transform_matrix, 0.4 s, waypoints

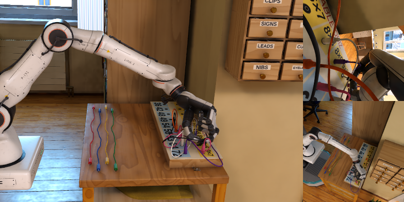R 795 -95 840, -1 -68 -74, 100 -2 0, 0, tips 23 54 155, 26 79 157, 9 64 89, -15 61 79, -31 59 72. Base. Camera 454 -1250 1438, 12 93 -35, 99 -11 5
matrix: 0.018 1.000 -0.012 0.795 0.737 -0.021 -0.676 -0.095 -0.676 0.004 -0.737 0.840; gripper: 0.000; thumb: 0.023 0.054 0.155; index: 0.026 0.079 0.157; middle: 0.009 0.064 0.089; ring: -0.015 0.061 0.079; little: -0.031 0.059 0.072
base: 0.000 0.000 0.000

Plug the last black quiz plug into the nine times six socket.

matrix: 0.017 1.000 -0.013 0.794 0.736 -0.021 -0.677 -0.088 -0.677 0.002 -0.736 0.833; thumb: 0.026 0.068 0.148; index: 0.029 0.065 0.149; ring: -0.015 0.060 0.080; little: -0.030 0.059 0.072
